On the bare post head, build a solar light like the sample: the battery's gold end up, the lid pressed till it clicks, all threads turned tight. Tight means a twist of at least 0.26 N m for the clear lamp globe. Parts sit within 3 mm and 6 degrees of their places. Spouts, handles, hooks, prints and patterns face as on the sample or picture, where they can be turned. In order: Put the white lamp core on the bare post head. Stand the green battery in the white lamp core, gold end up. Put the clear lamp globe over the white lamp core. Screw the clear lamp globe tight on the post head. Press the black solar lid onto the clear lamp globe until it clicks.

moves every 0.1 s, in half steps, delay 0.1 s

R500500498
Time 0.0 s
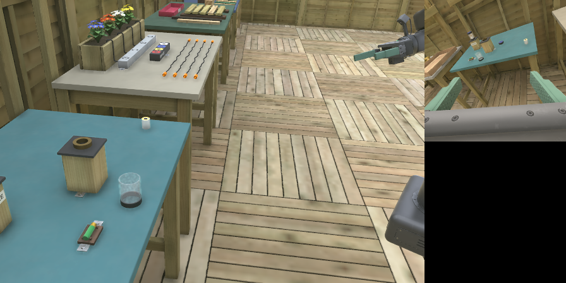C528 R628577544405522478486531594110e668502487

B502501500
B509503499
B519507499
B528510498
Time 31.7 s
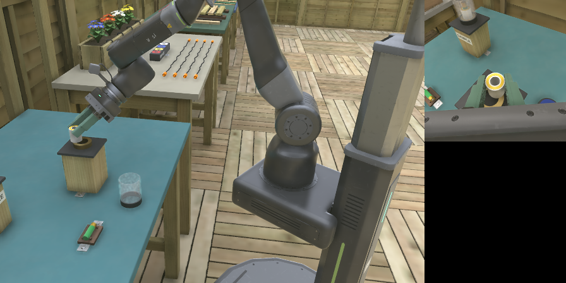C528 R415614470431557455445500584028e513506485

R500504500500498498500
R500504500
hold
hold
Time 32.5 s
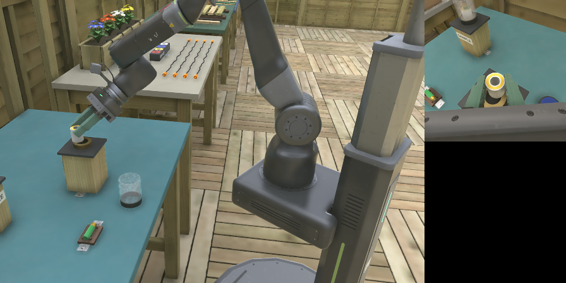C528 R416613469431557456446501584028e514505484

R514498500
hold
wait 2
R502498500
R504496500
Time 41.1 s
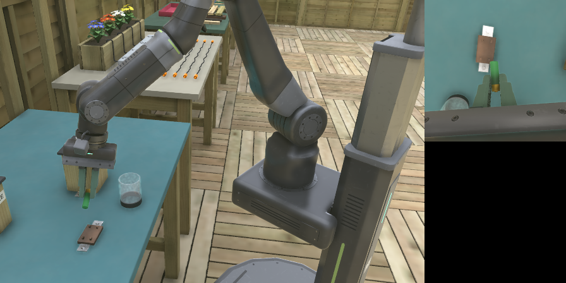C528 R434634430486598484402484487012e507512452

R490464541532482515500
R490462539532482515500
R490462541534484514500
R488462542534484514500
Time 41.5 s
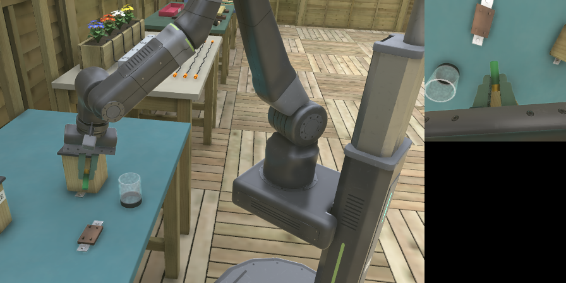C528 R432626439476597505407479470012e513509452

R488462542534482514500
R488462542534482514500
R488464542532482515500
R488462542532482515500
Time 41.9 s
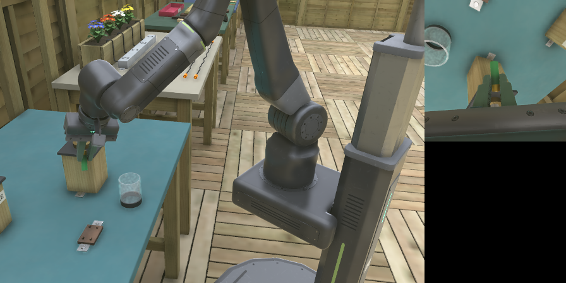C528 R430619446466591523413479455012e517507453

R487462544534482514500
R487464544534482514500
R489464543534482514500
R488462542532482515500
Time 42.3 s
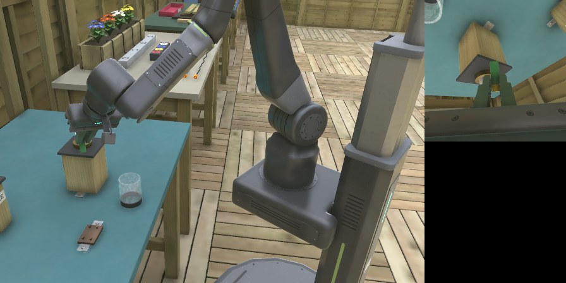C528 R426611456452578540423484438012e519505455

R487462544532482515500
R487466544534482514500
R487470544534482514500
R488486538530484513500
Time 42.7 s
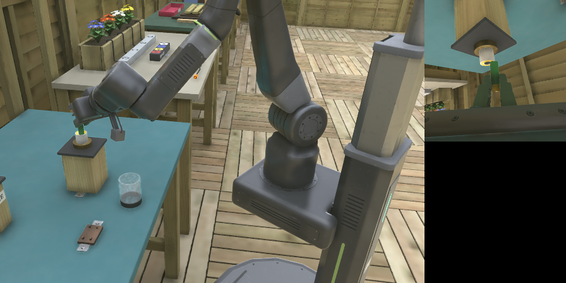C528 R423603465439561550434494426012e520504458

R491502529523488512500
R496512517513492507500
R499512506
R502506502
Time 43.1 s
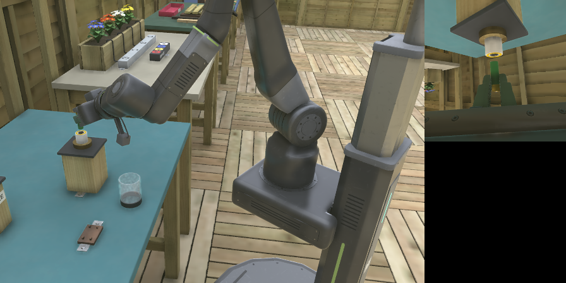C528 R421604470431550552440500420012e517505460

hold
R502500502
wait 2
R500502500
R498504500
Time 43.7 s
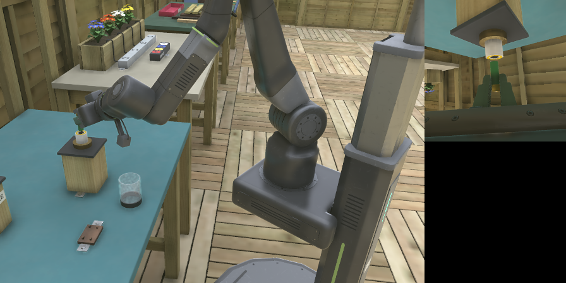C528 R421605470431550552440500420012e516506460

R498506500
R500508502
R502508502
R502508502
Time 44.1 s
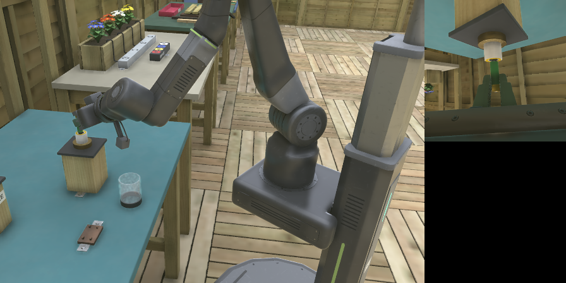C528 R421606470431550552440500420012e514506460

R502510502
R502498502
hold
hold
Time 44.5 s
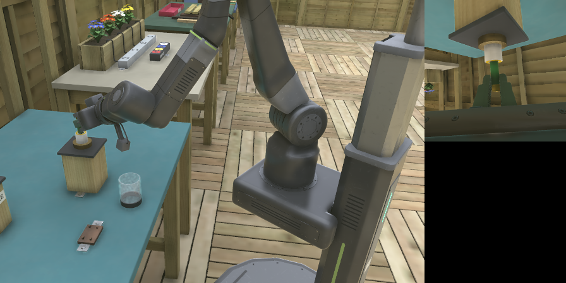C528 R421607470431550552440500420012e514507460

hold
hold
hold
R502494500
R502488500
